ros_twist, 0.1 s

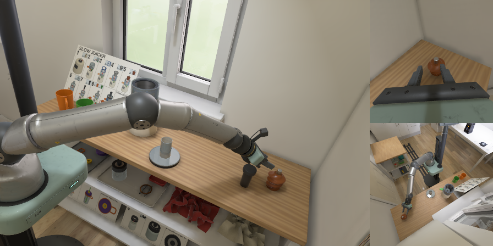R 709 551 130, 65 52 -55, 62 -78 0, 45. Camera 656 -303 749, -29 79 -54, 89 43 14

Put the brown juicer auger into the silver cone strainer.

twist: {linear: {x: 0.071, y: -0.002, z: -0.029}, angular: {x: 0.00, y: 0.00, z: 0.00}}
gripper: {position: 0.045}
